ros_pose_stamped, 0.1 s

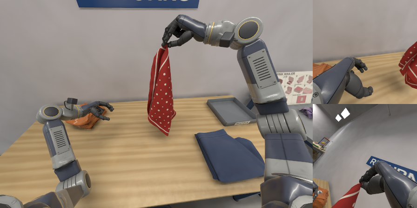R 561 -33 1387, 33 73 -60, 25 55 80, 0, tips 16 39 125, 23 46 124, 6 48 126, -10 43 56, -22 42 51. L 533 266 1041, 7 -71 -70, -100 -3 -7, 52, tips 15 -13 125, 24 -80 125, 6 -81 126, -10 -40 66, -21 -39 59. Base. Head 0 40. Camera 119 0 1465, 76 0 -65, 0 -100 0
right_pose: {position: {x: 0.5610, y: -0.0330, z: 1.3871}, orientation: {x: 0.190, y: 0.875, z: 0.435, w: 0.093}}
right_gripper: {position: 0.0000}
right_thumb: {thumb_x: 0.0155, thumb_y: 0.0387, thumb_z: 0.1246}
right_index: {index_x: 0.0234, index_y: 0.0457, index_z: 0.1242}
right_middle: {middle_x: 0.0062, middle_y: 0.0477, middle_z: 0.1258}
right_ring: {ring_x: -0.0100, ring_y: 0.0434, ring_z: 0.0557}
right_little: {little_x: -0.0218, little_y: 0.0419, little_z: 0.0507}
left_pose: {position: {x: 0.5334, y: 0.2659, z: 1.0415}, orientation: {x: 0.650, y: -0.653, z: 0.301, w: 0.245}}
left_gripper: {position: 0.0524}
left_thumb: {thumb_x: 0.0149, thumb_y: -0.0130, thumb_z: 0.1245}
left_index: {index_x: 0.0241, index_y: -0.0800, index_z: 0.1255}
left_middle: {middle_x: 0.0057, middle_y: -0.0809, middle_z: 0.1257}
left_ring: {ring_x: -0.0099, ring_y: -0.0403, ring_z: 0.0660}
left_little: {little_x: -0.0210, little_y: -0.0391, little_z: 0.0594}
base: {forward: 0.0000, left: 0.0000, turn_left: 0.000}
head: {pan: -0.001, tilt: 0.701}

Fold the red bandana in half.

right_pose: {position: {x: 0.5515, y: -0.0304, z: 1.3895}, orientation: {x: 0.159, y: 0.881, z: 0.438, w: 0.077}}
right_gripper: {position: 0.0003}
right_thumb: {thumb_x: 0.0209, thumb_y: 0.0806, thumb_z: 0.1006}
right_index: {index_x: 0.0166, index_y: 0.0279, index_z: 0.1140}
right_middle: {middle_x: 0.0033, middle_y: 0.0267, middle_z: 0.1112}
right_ring: {ring_x: -0.0101, ring_y: 0.0437, ring_z: 0.0556}
right_little: {little_x: -0.0214, little_y: 0.0419, little_z: 0.0507}
left_pose: {position: {x: 0.5237, y: 0.2622, z: 1.0419}, orientation: {x: 0.656, y: -0.623, z: 0.328, w: 0.273}}
left_gripper: {position: 0.0526}
left_thumb: {thumb_x: 0.0151, thumb_y: -0.0130, thumb_z: 0.1246}
left_index: {index_x: 0.0240, index_y: -0.0796, index_z: 0.1255}
left_middle: {middle_x: 0.0055, middle_y: -0.0807, middle_z: 0.1262}
left_ring: {ring_x: -0.0100, ring_y: -0.0405, ring_z: 0.0664}
left_little: {little_x: -0.0205, little_y: -0.0392, little_z: 0.0587}
